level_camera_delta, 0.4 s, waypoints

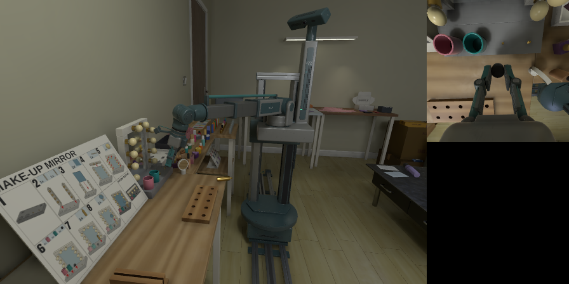R -191 384 943, -30 95 5, 15 0 99, 24. Base. Camera 492, 0 29 96, 100 -1 0

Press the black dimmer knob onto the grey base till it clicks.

R449531522501500501476 B500500500
